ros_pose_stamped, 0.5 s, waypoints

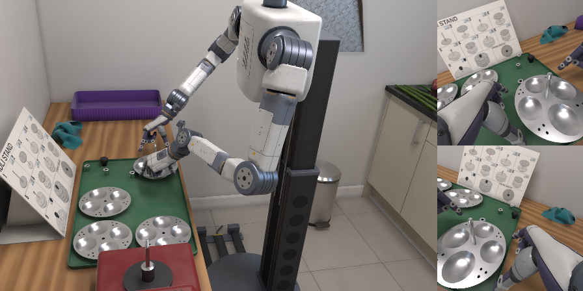R 405 -251 57, 0 36 -93, 100 2 1, 71, tips 15 -12 123, 15 103 124, 6 43 74, -10 40 66, -21 39 59. L 402 -62 57, 1 -35 -94, -100 -1 0, 71, tips 15 12 123, 15 -105 124, 6 -44 74, -10 -40 66, -21 -39 59. Base. Camera 466 1201 862, -20 -86 -48, -98 19 6
right_pose: {position: {x: 0.4048, y: -0.2509, z: 0.0568}, orientation: {x: -0.689, y: -0.701, z: -0.131, w: 0.128}}
right_gripper: {position: 0.0707}
right_thumb: {thumb_x: 0.0147, thumb_y: -0.0123, thumb_z: 0.1229}
right_index: {index_x: 0.0153, index_y: 0.1035, index_z: 0.1245}
right_middle: {middle_x: 0.0062, middle_y: 0.0433, middle_z: 0.0741}
right_ring: {ring_x: -0.0097, ring_y: 0.0401, ring_z: 0.0658}
right_little: {little_x: -0.0215, little_y: 0.0391, little_z: 0.0595}
left_pose: {position: {x: 0.4024, y: -0.0625, z: 0.0565}, orientation: {x: 0.700, y: -0.692, z: 0.128, w: 0.126}}
left_gripper: {position: 0.0713}
left_thumb: {thumb_x: 0.0147, thumb_y: 0.0120, thumb_z: 0.1230}
left_index: {index_x: 0.0146, index_y: -0.1050, index_z: 0.1238}
left_middle: {middle_x: 0.0060, middle_y: -0.0435, middle_z: 0.0741}
left_ring: {ring_x: -0.0098, ring_y: -0.0400, ring_z: 0.0658}
left_little: {little_x: -0.0211, little_y: -0.0386, little_z: 0.0591}
base: {forward: 0.0000, left: 0.0000, turn_left: 0.000}

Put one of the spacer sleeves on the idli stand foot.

right_pose: {position: {x: 0.4048, y: -0.2509, z: 0.0568}, orientation: {x: -0.691, y: -0.699, z: -0.130, w: 0.127}}
right_gripper: {position: 0.0711}
right_thumb: {thumb_x: 0.0148, thumb_y: -0.0123, thumb_z: 0.1230}
right_index: {index_x: 0.0154, index_y: 0.1052, index_z: 0.1239}
right_middle: {middle_x: 0.0062, middle_y: 0.0437, middle_z: 0.0735}
right_ring: {ring_x: -0.0098, ring_y: 0.0401, ring_z: 0.0652}
right_little: {little_x: -0.0211, little_y: 0.0391, little_z: 0.0589}
left_pose: {position: {x: 0.4150, y: -0.0678, z: 0.0576}, orientation: {x: 0.654, y: -0.735, z: 0.120, w: 0.133}}
left_gripper: {position: 0.0441}
left_thumb: {thumb_x: 0.0148, thumb_y: -0.0065, thumb_z: 0.1242}
left_index: {index_x: 0.0147, index_y: -0.0807, index_z: 0.1251}
left_middle: {middle_x: 0.0060, middle_y: -0.0439, middle_z: 0.0737}
left_ring: {ring_x: -0.0099, ring_y: -0.0408, ring_z: 0.0653}
left_little: {little_x: -0.0208, little_y: -0.0386, little_z: 0.0591}
base: {forward: 0.0000, left: 0.0001, turn_left: 0.000}
